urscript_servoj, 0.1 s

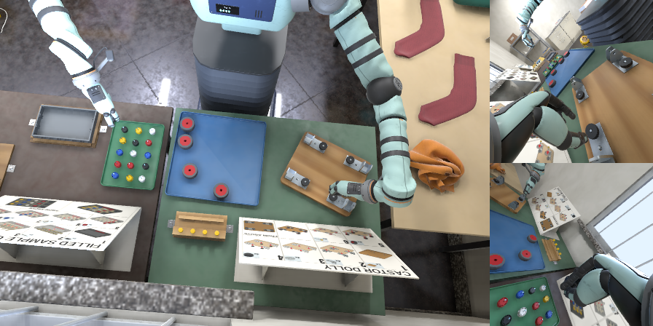R joints 47 102 -42 124 102 -37 16, 473 -297 213, 14 8 -99, 81 57 17, 0, tips 9 36 102, 19 38 104, 2 43 106. L joints 56 52 -24 52 135 -119 -54, 554 369 83, 0 0 -100, 9 100 0, 17, tips 13 -18 105, 13 -60 106, 6 -36 62. Torso joints 208. Base. Camera 841 56 1065, -33 2 -94, -13 99 6
servoj([0.8272, 1.7833, -0.7392, 2.1573, 1.7747, -0.6394, 0.2721]) # right
rq_move(255) # right
set_thumb([0.009, 0.036, 0.102]) # right
set_index([0.019, 0.038, 0.104]) # right
set_middle([0.002, 0.043, 0.106]) # right
servoj([0.9698, 0.9163, -0.4228, 0.9051, 2.3639, -2.0714, -0.9344]) # left
rq_move(201) # left
set_thumb([0.013, -0.018, 0.105]) # left
set_index([0.013, -0.060, 0.106]) # left
set_middle([0.006, -0.036, 0.062]) # left
set_torso([0.208])
set_base([0.000, 0.000, 0.0000])

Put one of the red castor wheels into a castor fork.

set_thumb([0.008, 0.036, 0.102]) # right
set_index([0.018, 0.037, 0.104]) # right
set_middle([0.003, 0.041, 0.105]) # right
servoj([0.9629, 0.9153, -0.4267, 0.9300, 2.3594, -2.0529, -0.9054]) # left
rq_move(197) # left
set_thumb([0.013, -0.016, 0.105]) # left
set_index([0.012, -0.062, 0.106]) # left
set_middle([0.006, -0.036, 0.063]) # left
